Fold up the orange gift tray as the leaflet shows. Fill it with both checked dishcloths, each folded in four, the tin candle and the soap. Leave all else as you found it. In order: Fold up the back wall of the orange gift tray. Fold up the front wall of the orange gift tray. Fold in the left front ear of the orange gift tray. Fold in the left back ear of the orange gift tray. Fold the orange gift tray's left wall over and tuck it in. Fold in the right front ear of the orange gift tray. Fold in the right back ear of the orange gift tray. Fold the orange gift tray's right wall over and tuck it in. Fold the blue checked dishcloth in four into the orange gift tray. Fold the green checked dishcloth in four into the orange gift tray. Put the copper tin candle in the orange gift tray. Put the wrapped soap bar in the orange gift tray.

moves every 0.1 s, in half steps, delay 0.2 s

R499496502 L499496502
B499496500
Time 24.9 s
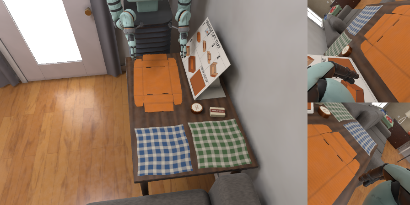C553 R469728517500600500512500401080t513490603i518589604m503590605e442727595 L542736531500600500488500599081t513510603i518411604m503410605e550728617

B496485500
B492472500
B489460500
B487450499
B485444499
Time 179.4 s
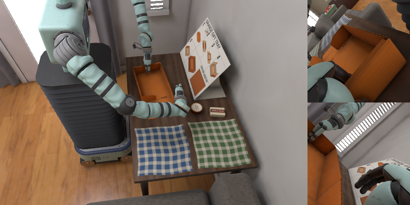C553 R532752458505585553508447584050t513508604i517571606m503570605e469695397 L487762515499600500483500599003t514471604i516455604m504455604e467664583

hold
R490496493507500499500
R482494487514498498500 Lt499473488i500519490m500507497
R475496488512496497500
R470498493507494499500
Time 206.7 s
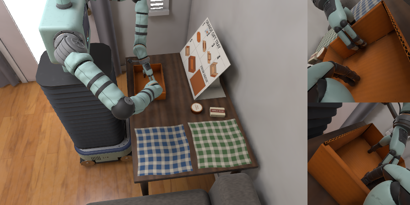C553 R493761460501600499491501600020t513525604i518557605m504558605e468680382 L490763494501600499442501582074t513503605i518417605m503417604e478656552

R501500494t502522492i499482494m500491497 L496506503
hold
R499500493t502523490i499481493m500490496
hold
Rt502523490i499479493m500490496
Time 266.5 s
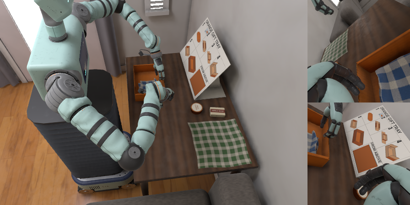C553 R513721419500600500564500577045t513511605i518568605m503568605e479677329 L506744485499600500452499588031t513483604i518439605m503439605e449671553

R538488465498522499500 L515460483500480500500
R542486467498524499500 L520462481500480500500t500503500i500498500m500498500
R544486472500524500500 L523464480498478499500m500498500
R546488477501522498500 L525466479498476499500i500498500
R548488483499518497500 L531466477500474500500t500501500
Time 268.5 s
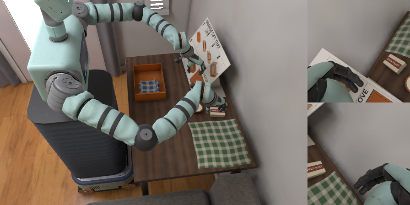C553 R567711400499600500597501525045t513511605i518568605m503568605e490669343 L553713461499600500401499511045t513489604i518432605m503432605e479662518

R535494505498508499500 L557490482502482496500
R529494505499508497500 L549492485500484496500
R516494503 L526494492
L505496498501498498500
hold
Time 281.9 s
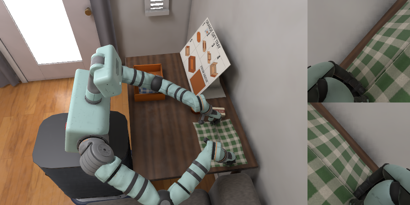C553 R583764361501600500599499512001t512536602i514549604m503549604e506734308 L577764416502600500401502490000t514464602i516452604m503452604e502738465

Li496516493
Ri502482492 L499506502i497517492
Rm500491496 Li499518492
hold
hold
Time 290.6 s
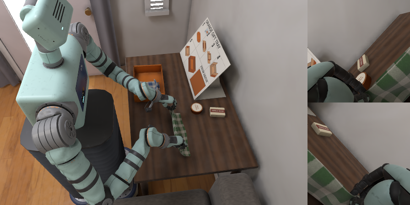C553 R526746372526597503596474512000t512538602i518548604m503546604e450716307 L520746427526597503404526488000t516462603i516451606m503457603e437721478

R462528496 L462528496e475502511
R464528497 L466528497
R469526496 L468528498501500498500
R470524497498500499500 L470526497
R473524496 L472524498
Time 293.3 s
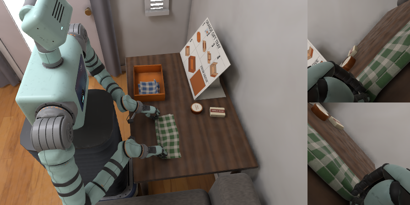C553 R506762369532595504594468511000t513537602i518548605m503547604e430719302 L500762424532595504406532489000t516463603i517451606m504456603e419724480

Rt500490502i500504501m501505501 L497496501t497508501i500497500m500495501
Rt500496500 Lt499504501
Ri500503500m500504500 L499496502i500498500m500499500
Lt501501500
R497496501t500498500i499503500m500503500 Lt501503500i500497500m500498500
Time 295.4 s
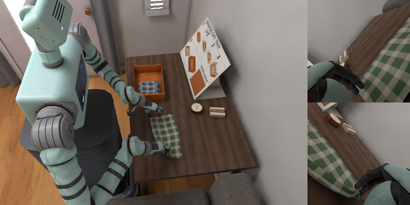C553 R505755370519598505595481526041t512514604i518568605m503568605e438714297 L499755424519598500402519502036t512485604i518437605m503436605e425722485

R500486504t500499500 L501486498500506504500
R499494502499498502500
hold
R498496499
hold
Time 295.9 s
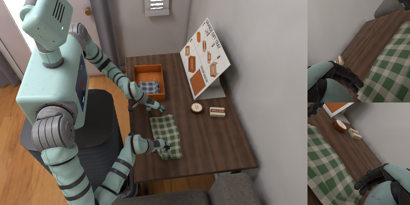C553 R505751371513599505593487535042t513512604i518567605m503567605e443712295 L501751423513599498402513512042t512488604i518434605m503433605e429720487

hold
L501498498
hold
hold
hold
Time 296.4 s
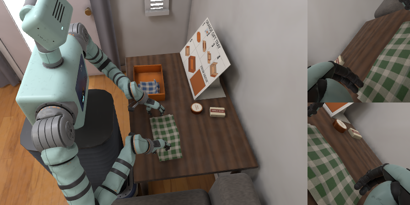C553 R505751371512599505593487535042t513512604i518567605m503567605e443712295 L501751423513599498402513512042t512488604i518434605m503433605e429721486

R496496505500492500500e513488491 L504496497500508500500
R497496507497484501500 L510494493502516501500
R496496509496480503500 L512494493501520503500e535482519
R495494511498476504500t500499500i500501500 L512496493501520503500t500501500i500499500m500499500e538478522
R494494513499474502500 L513494491501522503500e537478520
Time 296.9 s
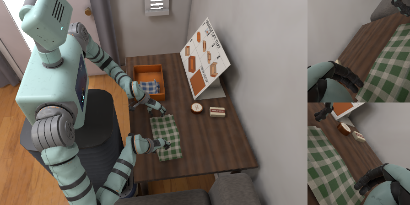C553 R505750372512599504590488542042t513512604i518567605m503567605e445710293 L502750421513599498403513520042t512488604i518434605m503433605e432719488

R495494511499474502500m500501500 L514494489500526504500
R494494513498472504500 L515494487500528504500
R495494515496470505500t500499500 L517496488503528504500t501501500i500499500m500499500
R494496517496470505500 L516496485502528505500
R494496517498470504500t500499500i500501500m500501500 L518496484502530505500t500502500i500499500
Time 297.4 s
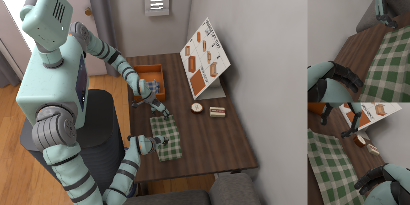C553 R504750375508600505576491564044t513511604i518568605m503568605e453703290 L507750418509600497410509542044t512489604i518433605m503432605e442713493

R494496517498468504500t500499500 L517496483500530504500
R493496519497468505500t500499500 L517496483500530504500t500501500i500499500m500499500
R495498520497468505500 L517496482502532505500
R495498520496466503500 L517496482501532503500
R494500522497466501500 L516498481501530503500
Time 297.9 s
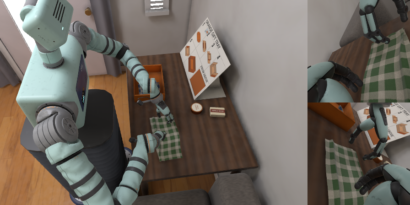C553 R502750380503600503554496584046t513510604i518568605m503569605e463696290 L512750413503600498425504566046t513490604i518432605m503431605e454705494

R493502523499468502500 L515502478502530501500
R493504523499468502500 L515504478500530500500
R496506522499468502500 L515508478500530500500
R496510522498470499500 L515510478500528500500
R494512522498470499500 L515510478500528500500
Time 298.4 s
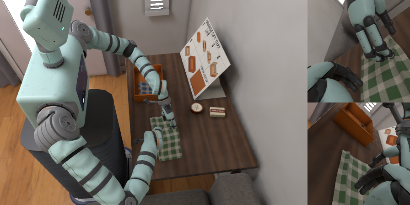C553 R501751386501600502526498597046t513510604i518569605m503569605e474690295 L517751408501600498448502585047t513490604i518431605m503431605e465698491

R494512522499472502500 L513512477502528501500
R494514522499474502500 L512514479502526501500
R495516520498474499500 L508516482500524500500
R494516517498476499500 L508516484500522500500
R496520514500480500500 L507520485500518500500
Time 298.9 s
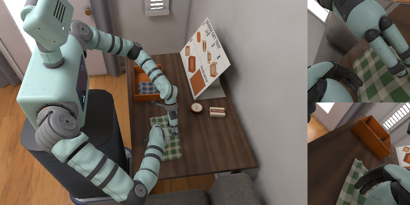C553 R501755391500600501501499600046t513510604i518569605m503569605e481688302 L520755402500600499469501595047t513490604i518431605m503431605e473694482

R497524512500486500500 L506524487500514500500
R496516509500492500500 L501516494501508498500
R496504503 L498504499
hold
hold
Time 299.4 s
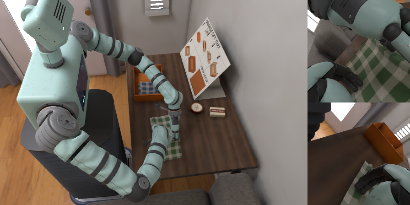C553 R500761395500600500484500599046t513510604i518569605m503569605e483690309 L522761399500600499484501599047t513490604i518431605m503431605e474696474

hold
R498500499 L498500499
R498504499 L498502499
R497504501 L497504501
R497504501 L497504501
R499504502 L497504501
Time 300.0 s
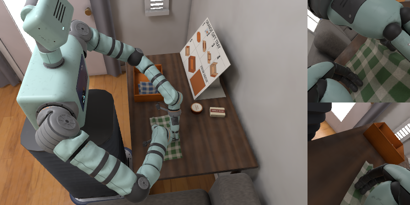C553 R500762395500600500485500599046t513510604i518569605m503569605e483691309 L522762398500600499484501599047t513490604i518431605m503431605e474697473

R499504502 L497504501
R498506499 L497506501
R498506499t500502500i500498500m500498500 Lt500498500i500502500m500502500
Rt500509499i500495500 Lt501491500i500505500
Rt501517498i500489499m500495500 Lt501483498i500511499m500505499
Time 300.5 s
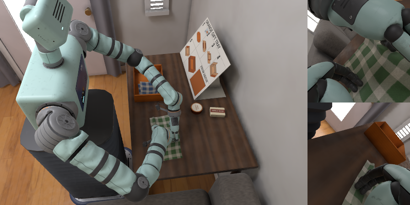C553 R500763395500600500485500599046t513509604i518569605m503568605e482692309 L522763398501600499484501599047t512491604i518431605m503431605e474697473

Rt502523496i500486498m500493499 Lt502476496i500514498m500507499
Rt502523495i500485498m500491499 Lt502475494i499514497m500509498
Rt501515496m500493499 Lt502484496i500510498m500508499
Rt500505499i500494499m500496500 L499502502t500495499i500505499
Rt499496502i500500501m500500501 L499502502t499504502i500499501m500501501
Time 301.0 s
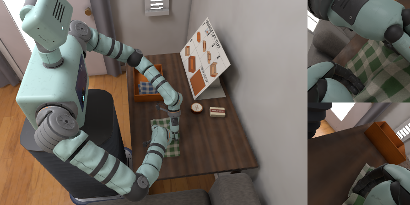C553 R500763395500600501485499599017t514529601i518556604m504561603e482692310 L522763398500600499484501599017t514471602i518444603m503439603e474697472

R496504498t499488504i500506502m500503502 Lt499513504i500493502m500497502
Rt499484504i500509502m500505502 Lt499517504i500490503m500494503
Rt499485503i500510502 L498504504t499516503i500489502
R499506497t500486502i500510502m500505502 Lt499515502i500490502m500494502
Rt500487501i500509501m500504501 Lt499513501i500492501
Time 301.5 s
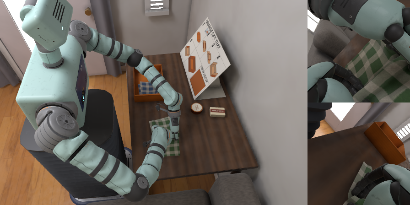C553 R500763395500600501485499599016t513527603i517554604m504558604e482692310 L522763398501600499484501599017t513472602i517445604m503442604e474697472

Rt500489501i501508501m500504501 L499506502t500512501i501494501m500495501
Rt500497501i500502501m500500501 Lt500504501i500499500m500500501
R498506499t500508500i500496500m500498500 Lt501492500i500505500m500502500
Rt501519497i500488498m500494499 L498506504t501481497i500512498m500505499
Rt503529491i500482495m500491497 Lt503471491i500518495m500509497
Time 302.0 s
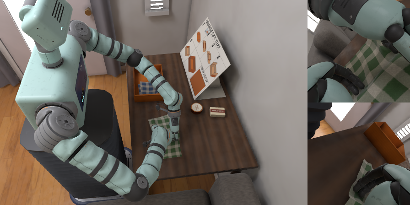C553 R500763395500600501485499599034t513515604i518562605m504562605e482692310 L522763398501600499484501599033t513483604i518437605m503438605e474697472

R499506497t503529489i499482494m500490497 Lt503471489i499518494m500510497
Rt502516494i499489497 L499502502t502484494i499511497
R496502498t500504500i500496500m500498501 L497500501t500496499i500504500m500502501
R496504498t500500501i500499500m500500501 L497502501500500500500t500500501i500502501m500500502
Rt500498501i500500501m500500501 Lt500502501i500501500
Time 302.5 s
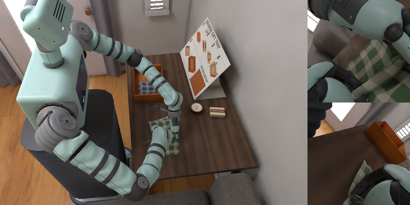C553 R500764395500600501485499599001t514537600i517549602m504553602e482692310 L523764398500600499484501599001t514463600i517451602m503448602e474698472

Rt500497502m500499501 Lt499502501i500500501
R496506498t500496502i500501501m500500501 L496506503t499502502i500499501
Rt500495502i500503501m500501501 Lt499504502i500498501m500499501
Rt499492502i501505502m500502502 Lt499508502i500495501m500497501
Rt499490502i501507502m500503502 Lt499511502i501494501m500496501
Rt499489502i501507502 Lt499511502i501494502m500496502
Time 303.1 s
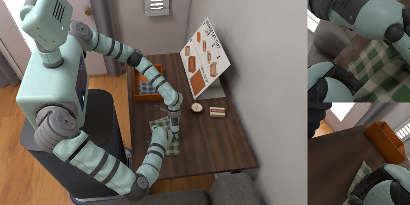C553 R500764395500600501485499599003t513534602i517548603m503552604e482692310 L522763398500600499484502599003t513466602i517451604m503449604e474698472

Rt500490502i500508502m500504502 L499506502t500511502i501494502
Rt500494501i500505501m500503501 Lt500506502i500498502m500500502
R499508497t501502500i500499500m500500501 L498506504t500497500i500501500m500500501
Rt501510498i500495499m500498500 L498506504t501489497i500505498m500502499
R498506499t502516495i500490497m500495499 Lt502485495i500508497m500504498
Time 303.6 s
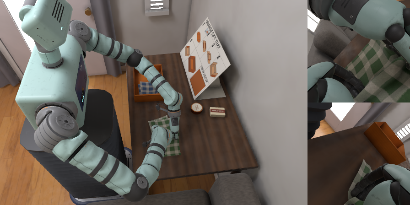C553 R500763395500600501485499599013t512527603i517552604m503553604e482692310 L522763398500600499484501599013t513473604i518448605m503447605e474697472

Rt503522491i499487495m500493498 Lt502486495i500508497
Rt503522489i499486494m500492497 Lt502483492i499511495m500505498
Ri499486494 Lt503479489i499514494m500507498
R499506497t503521489 Lt503479489
R499506497t503522488i500485493m501493497 L499506502t503479489i499515494
Ri500484493m501492497 Lt503478488m501507497
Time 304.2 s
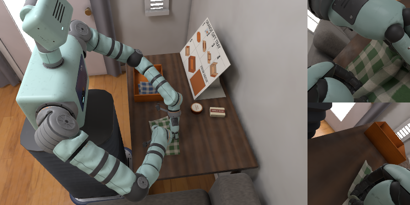C553 R500764395500600501485499599000t513536602i517547603m503549603e482692310 L522764398500600499484501599000t513464602i518452603m503450603e474698472

L498506504i499516493m501507497
Rt504522488 Lt503477488
Rt504523488 Lm500508497
hold
Rm500492497 Li498517493
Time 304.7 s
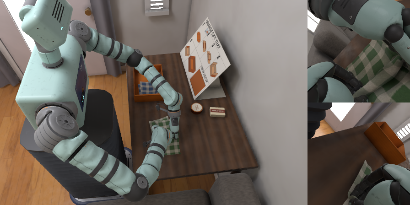C553 R500763395500600501485499599000t513536602i517546604m504548604e482692310 L522763398500600498484502599000t514464602i518452604m504451603e474698472

hold
Ri499483492 Lt503476487
Lm501508497
Rt503524487m501491496 Lm501508497
hold
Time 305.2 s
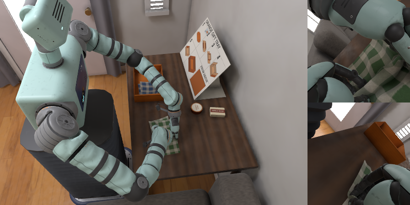C553 R500763395500600501485499599000t514535602i518546604m503548604e482692310 L523763398500600498484502599000t515464602i524455604m503452604e474698472

Ri497484492 Lt502475486m500509496
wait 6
Lt501478489i493512494m501507497
Lt499489496i493506498m500504499
Lt498504501i495498500m500498501
Lt499509502i496494501m500496501
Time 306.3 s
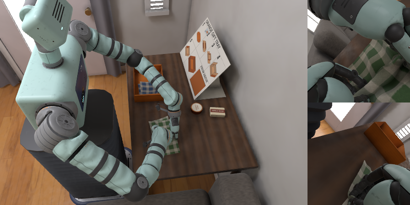C553 R500763395500600501485499599000t514535602i518546604m504548604e482692310 L523763398500600499484501599000t515464602i524455604m503452604e474698472

Lt499510502i498494501
L501506503m500496502
Lt499513502i498493502m500494502
Lt499513502i499493502m500493502
L498506504t499513501i499493501
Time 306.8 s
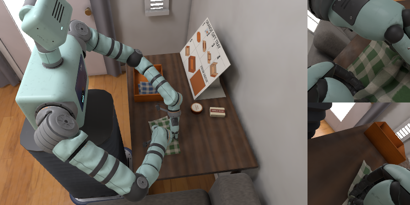C553 R500763395500600501485499599000t514535602i518546604m504548604e482692310 L522763398500600499484501599006t513468603i518450604m503450604e474697472

Lt500510501
Lt500510501i500493500m501493501
hold
L498506504t500509501i500492501m501492501
Li500494500m500493500
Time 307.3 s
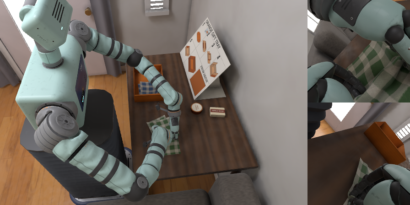C553 R500763395500600501485499599000t514535602i518546604m504548604e482692310 L522763398500600499484501599021t513478604i517444605m503445605e474697472

Lt500510500i501494500m500492500
hold
Lt500511500i501495500m500494500
L498504504t500512500i500494499m500494500
hold
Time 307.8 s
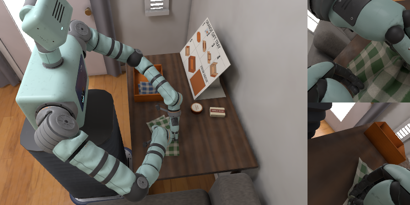C553 R500763395500600501485499599000t514535602i518546604m504548604e482692310 L522763398500600499484501599032t513482604i517437605m504437605e474697472

L499506502t500503500i500499500m499497500
Lt500488499i500509500m500504500
Lt501475495i500517498m500509499
Lt503465490i499523495m500512498
Lt502474491i499517495
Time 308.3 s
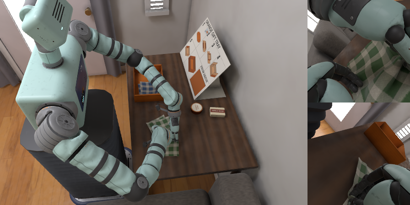C553 R500763395500600501485499599000t514535602i518546604m504548604e482692310 L522763398500600499484501599042t513488604i518434605m503433605e474697472

L499504502t501489496i500508498m500503500
L499504502t499507503i500496502m500496502
Lt498520506i501488503m500492503
Lt498524506i500485503m500491503
Lt499521503i501483502m500490502
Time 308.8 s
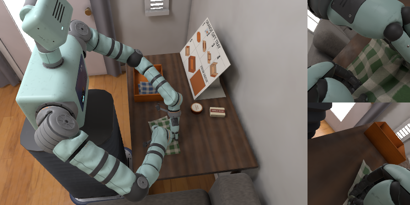C553 R500763395500600501485499599000t514535602i518546604m504548604e482692310 L522764398500600499484501599004t515463599i517449603m504444603e474698472

Lt499518501i500486501m500492501
Lt499515501i500490501m500494501
Lt499514500i500493500m500495501
Lt500513500i500494500
Lt500513500m500496501
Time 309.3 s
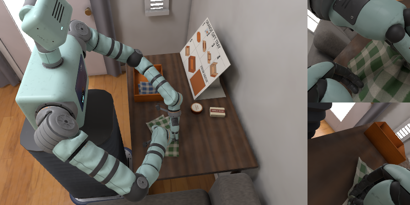C553 R500763395500600501485499599000t514535602i518546604m504548604e482692310 L523763398500600499484501599035t513482603i518435605m504435605e474697472

Lt500512500i500494500m500495501
Lt500513500i500494500m500493501
L498506504m500492501
hold
Lt500498501i500504500m500501500
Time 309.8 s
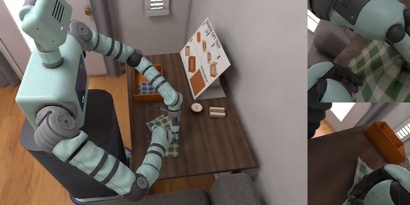C553 R500763395500600501485499599000t514535602i518546604m504548604e482692310 L523763398500600499484501599048t513491604i518429605m504433605e474697472

Lt501484499i500512499m500506499
Lt502472496i499520498m500510499
Lt502468493i499520497m500511498
Lt501480495i500513498m500509499
Lt500495499m500506500
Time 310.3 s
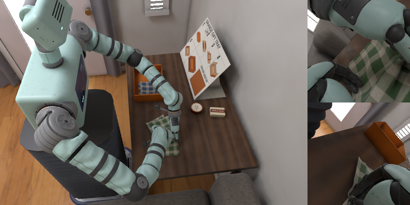C553 R500763395500600501485499599000t514535602i518546604m504548604e482692310 L523763399500600499484501599035t513484604i518436605m504437604e474697472

Lt499505503i500502501
Li500501501m500503501
Lt499505502i500500501
Lt500502501i500501501m500502501
Lm500502501
L497496501t500503501i500499501m500501501
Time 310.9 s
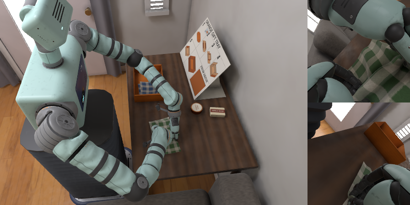C553 R500763395500600501485499599000t514535602i518546604m504548604e482692310 L523763398500600499484501599009t513469602i517448604m504448604e474698472

L497492501t499507502i500495501m500496501
L494492499t499511502i500491501m500491501
L487492499t499512501i500491500m500490500
L484494497t500506500i500496500m500495500
L484496497t500503500i500498500m500497500
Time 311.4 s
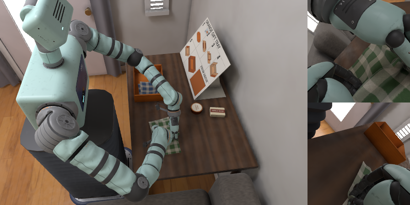C553 R500763395500600501485499599000t514535602i518546604m504548604e482692310 L522762398500600499484501599022t513477604i517442605m504443605e474697473

L486498498i500501500m500501500
L492500498m500501500
L496500500t500497500
L497500501t501492499i500504499m500502499
L497502501t500498500i500501500m500501500
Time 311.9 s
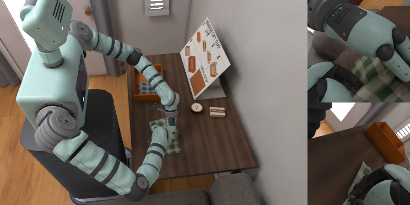C553 R500763395500600501485499599000t514535602i518546604m504548604e482692310 L519762397500600499484501599030t512482604i517440605m504440605e473698475

L498502499t501492498i500505499m500503499
Lt500503501i500499501m500500501
hold
hold
hold
